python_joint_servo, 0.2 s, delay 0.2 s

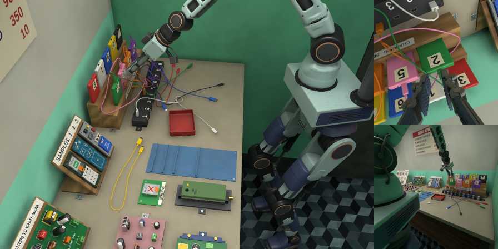R joints 24 34 9 104 32 0 -29, 684 -181 217, 67 -14 -73, 33 94 13, 22. Torso joints 399. Base. Camera 676 949 1044, -13 -69 -71, -98 18 0
arm.servo_j([0.420, 0.585, 0.155, 1.817, 0.566, -0.001, -0.502])
arm.gripper.move(0.022)
torso.move(0.399)
base.move(0.000, 0.000, 0.000)

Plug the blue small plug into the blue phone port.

arm.servo_j([0.503, 0.637, 0.037, 1.684, 0.637, 0.536, -0.278])
arm.gripper.move(0.027)
